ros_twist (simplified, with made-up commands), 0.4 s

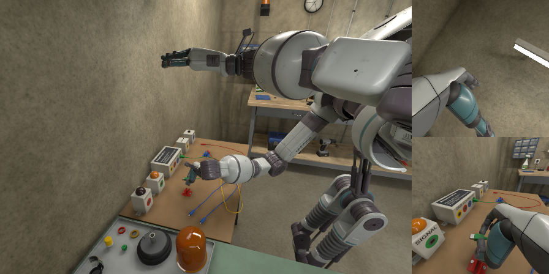R 743 -43 57, 53 -3 -85, -4 -100 0, 2, tips 25 42 132, 28 73 135, 9 56 78. L 706 59 683, 69 -68 -24, -73 -66 -20, 119, tips 21 14 152, 30 -130 154, 6 -130 154. Base. Camera 543 801 803, 10 -87 -49, -99 -11 -1

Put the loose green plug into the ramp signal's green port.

right_twist: {linear: {x: 0.150, y: 0.080, z: -0.035}, angular: {x: 0.01, y: 0.01, z: -0.42}}
right_gripper: {position: 0.000}
right_thumb: {thumb_x: 0.001, thumb_y: 0.008, thumb_z: -0.003}
right_index: {index_x: 0.002, index_y: -0.008, index_z: -0.003}
right_middle: {middle_x: 0.000, middle_y: 0.000, middle_z: 0.000}
left_twist: {linear: {x: 0.000, y: 0.000, z: 0.000}, angular: {x: 0.00, y: 0.00, z: 0.00}}
left_gripper: {position: 0.119}
left_thumb: {thumb_x: 0.000, thumb_y: 0.000, thumb_z: 0.000}
left_index: {index_x: 0.000, index_y: 0.000, index_z: 0.000}
left_middle: {middle_x: 0.000, middle_y: 0.000, middle_z: 0.000}
cmd_vel: {linear: {x: 0.000, y: 0.000}, angular: {z: 0.000}}
